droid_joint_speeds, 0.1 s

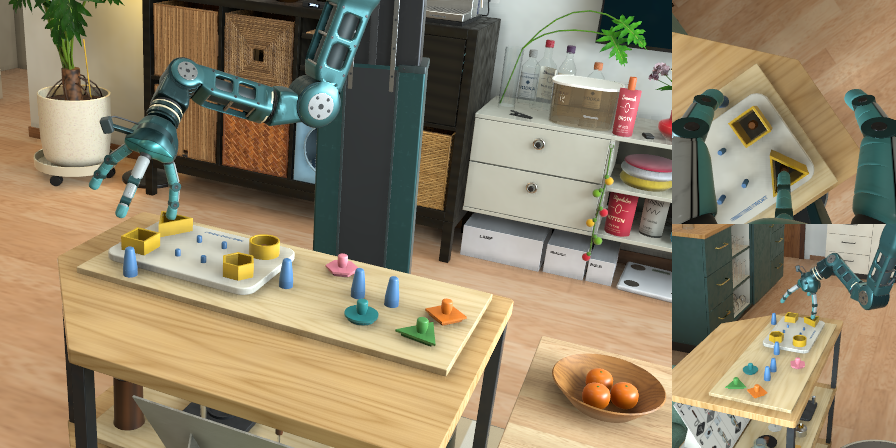R joints 59 12 97 42 -74 102, 391 -392 97, 25 -29 -92, -96 -22 -19, 148, tips 0 -84 153, 73 42 152, -73 42 152. Torso joints 702. Base. Camera 1721 159 647, -92 -12 -38, -16 98 7

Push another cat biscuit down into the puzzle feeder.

[0.03, -0.09, 0.25, -0.01, -0.14, 0.10, 0.00, 0.000, 0.000, 0.000, 0.000, 0.000, 0.000, 0.000, 0.000, 0.000, 0.000, 0.000, 0.000, 0.00]
